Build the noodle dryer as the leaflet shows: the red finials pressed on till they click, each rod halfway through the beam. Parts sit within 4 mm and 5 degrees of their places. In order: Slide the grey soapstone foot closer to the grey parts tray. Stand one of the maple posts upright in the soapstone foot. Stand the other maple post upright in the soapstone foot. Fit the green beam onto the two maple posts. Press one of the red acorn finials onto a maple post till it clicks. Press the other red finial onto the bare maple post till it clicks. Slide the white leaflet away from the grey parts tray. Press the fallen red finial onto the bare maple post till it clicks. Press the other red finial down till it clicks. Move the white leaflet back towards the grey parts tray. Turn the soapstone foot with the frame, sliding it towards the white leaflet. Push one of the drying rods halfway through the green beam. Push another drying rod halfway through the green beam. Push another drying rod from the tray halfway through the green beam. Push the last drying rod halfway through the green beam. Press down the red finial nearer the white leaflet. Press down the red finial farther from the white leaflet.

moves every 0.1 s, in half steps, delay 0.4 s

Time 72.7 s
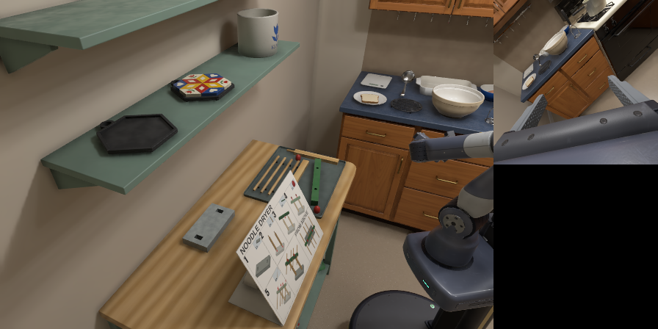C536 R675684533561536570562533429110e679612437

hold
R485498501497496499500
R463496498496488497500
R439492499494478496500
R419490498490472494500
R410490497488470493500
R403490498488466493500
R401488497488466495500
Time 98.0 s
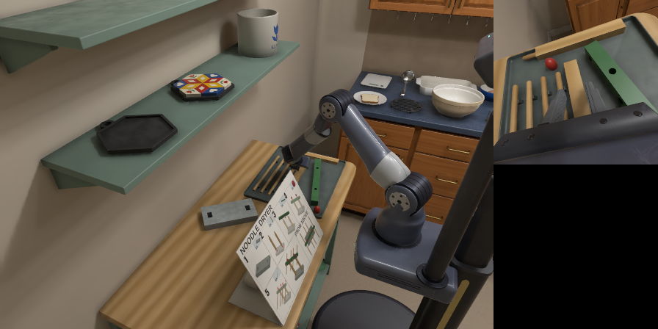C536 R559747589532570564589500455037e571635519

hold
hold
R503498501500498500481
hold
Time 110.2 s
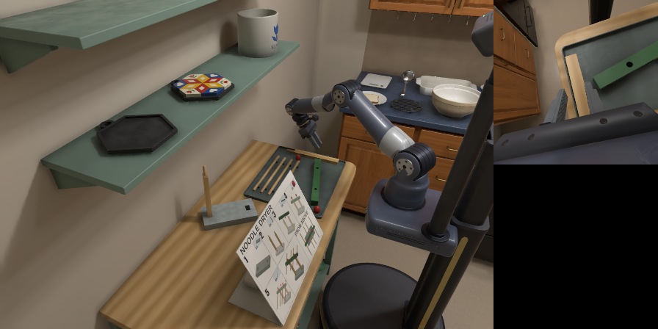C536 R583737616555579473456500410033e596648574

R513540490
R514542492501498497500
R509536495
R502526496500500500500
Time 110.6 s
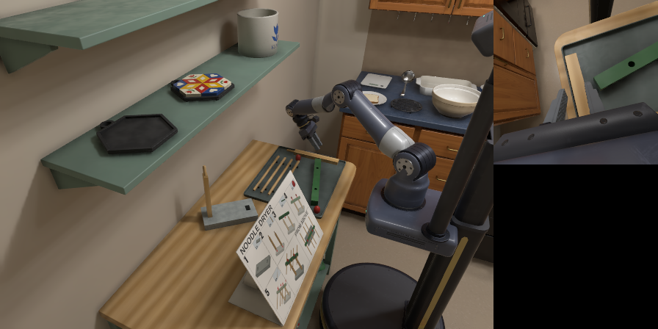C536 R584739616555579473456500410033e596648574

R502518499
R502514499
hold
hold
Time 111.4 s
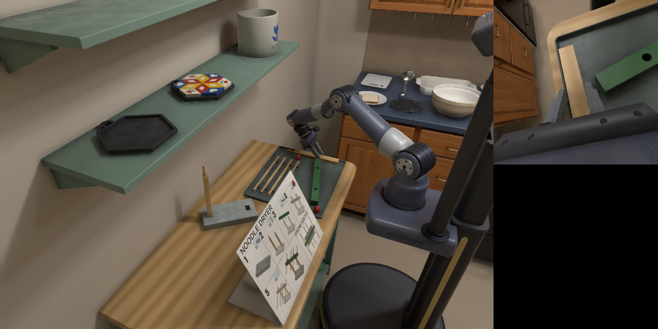C536 R586750614556579473456500410033e594654576

R498500492
R501498497
hold
R503496501
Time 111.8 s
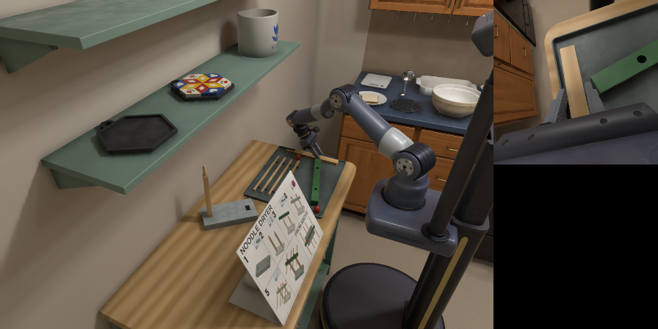C536 R585750612556579473456500410033e594653575

hold
hold
hold
hold
R502504499
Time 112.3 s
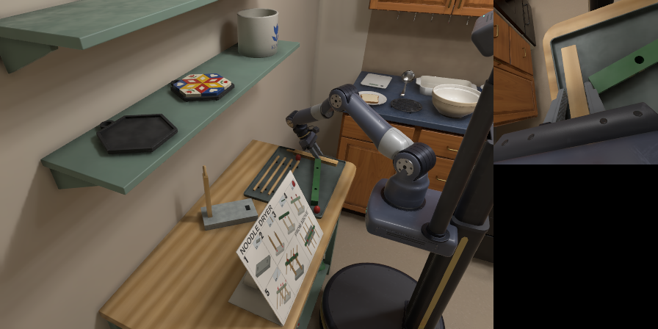C536 R585750612556579473456500410033e594653575

R502510499
R502512499
R502510499
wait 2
R502498499500500500485
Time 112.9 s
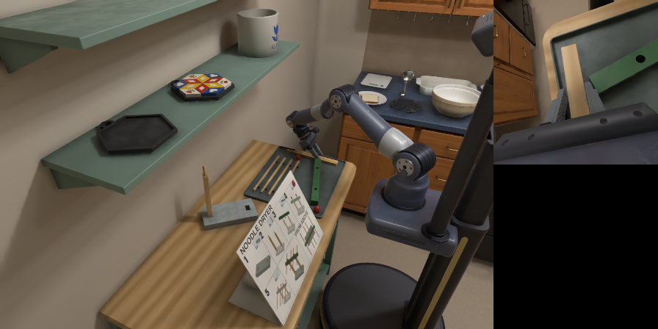C536 R585752612556579473456500410033e593654575

hold
hold
hold
R501496497
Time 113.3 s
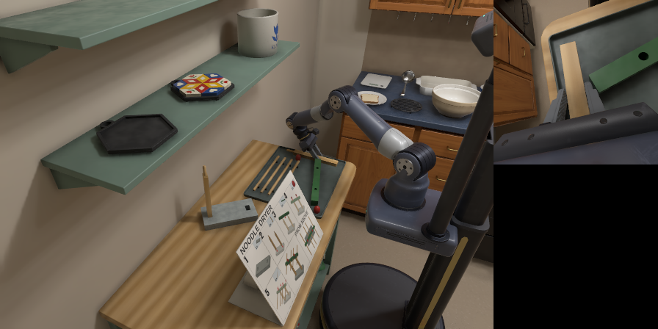C536 R585753612556579473456500410033e593655575

R501480497
R502462499
R502454499
R502458499
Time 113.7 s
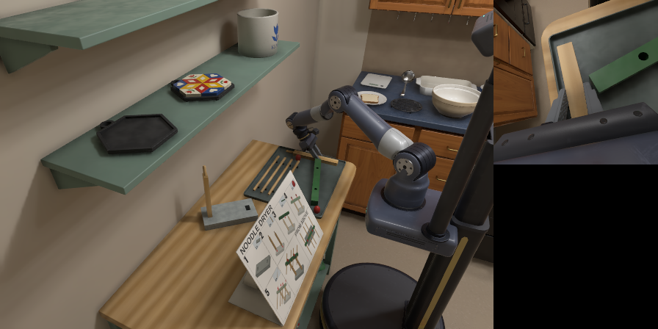C536 R585753612556578473456500410029e593655575

R502474499500500500500
hold
hold
hold
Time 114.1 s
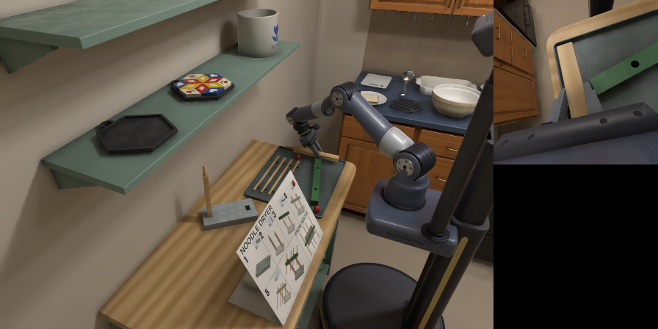C536 R585744612556579473456500410029e595649574

R487488482499496503500
R471478464497490507500
R454468448496484512500
R443464438492482517500
R440464433489482521500
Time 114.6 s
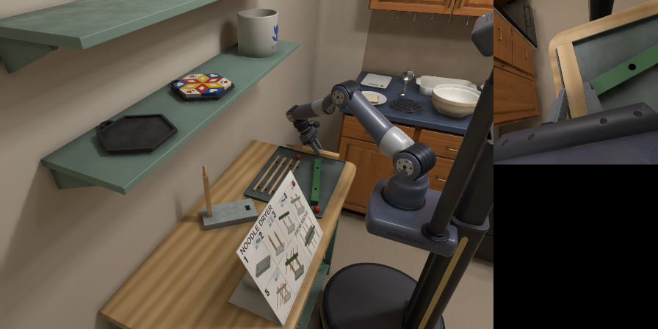C536 R584743612556579473456500410029e594647572

R439466432490482525500
R439466432489482528500
R441470435487484529500
R445476440486486530500
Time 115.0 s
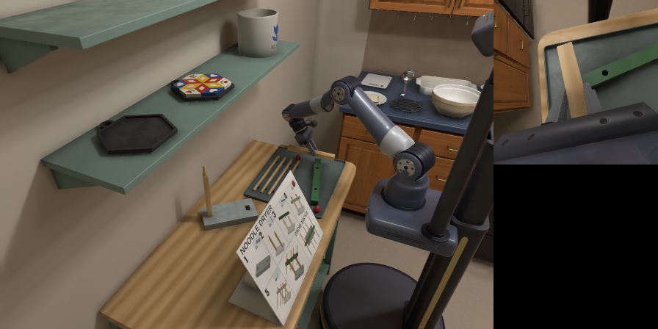C536 R574737600551583476468492406029e591638563

R448478443487488532500
R449478444489488532500
R450478446488488533500
R451482448487490532500
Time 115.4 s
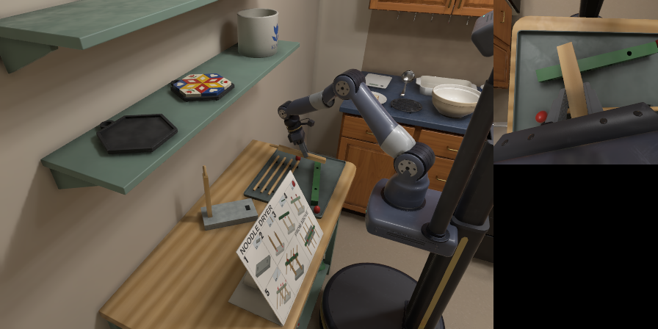C536 R560730585536590474484478404029e592628554

R452484449488492533500
R452484449489492535500
R452482449489494535500
R454484451489496532500
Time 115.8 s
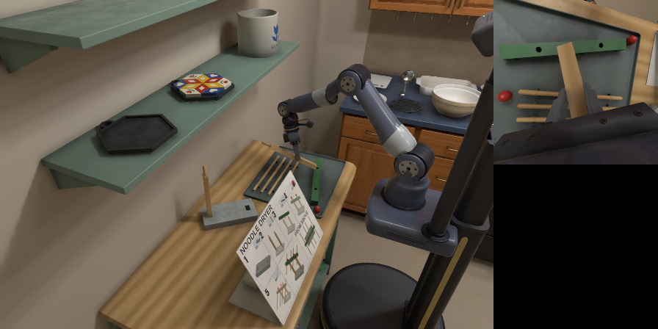C536 R550726575519593469498469405029e593623550

R455486453490496534500
R454486451491496536500
R454486451491498536500
R451486450494500536500
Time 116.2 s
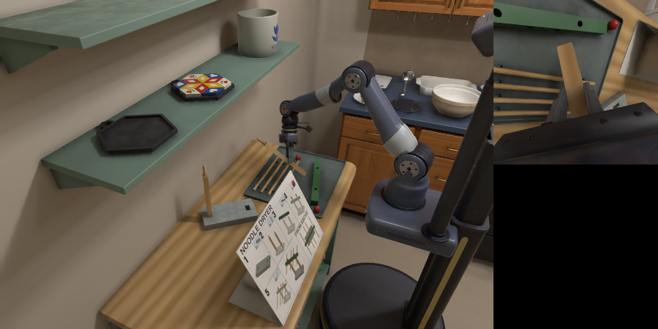C536 R539723563497592461513462408029e595619545

R450488449494502536500
R450488449499504536500
R447488448501504537500
R445490445503506536500
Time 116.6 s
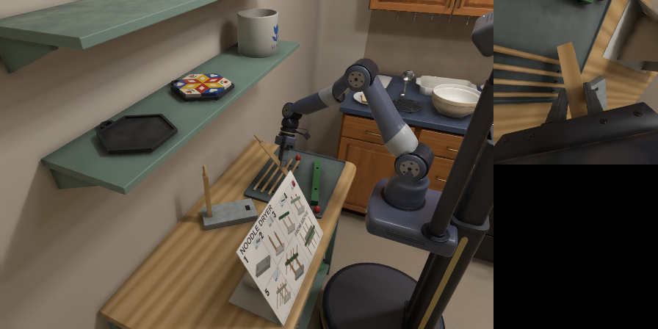C536 R527720551473585454527461412029e597616541

R445494445507508534500
R446494446512510530500
R446496446515512528500
R446500446519514523500
